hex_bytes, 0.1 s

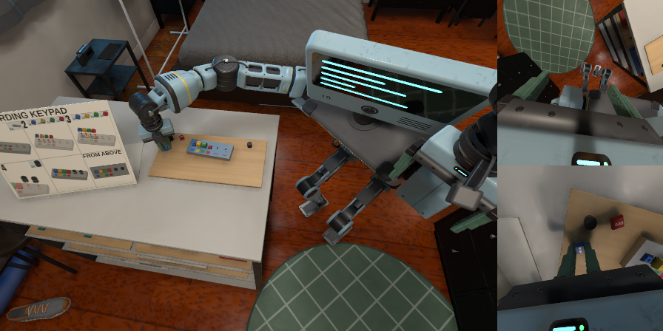R -352 741 573, 0 100 0, 95 0 32, 17. L 287 393 180, 0 100 0, -56 0 83, 110. Base. Camera 766, -4 84 54, 100 4 0

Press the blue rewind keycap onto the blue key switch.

800800800800800800FF4800800800800800800000800800800
